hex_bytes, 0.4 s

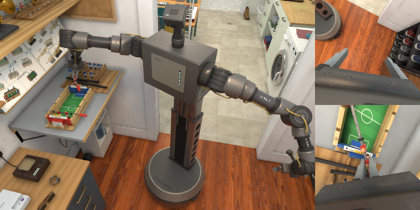R -614 954 1290, -30 95 -14, -86 -33 -40, 11. L 717 1172 656, 12 90 42, 99 -9 -10, 110. Base. Camera 2074, -1 70 72, 100 2 0

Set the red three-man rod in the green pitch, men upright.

9508BC8468E18FC493FFE800800800800800800000800800800
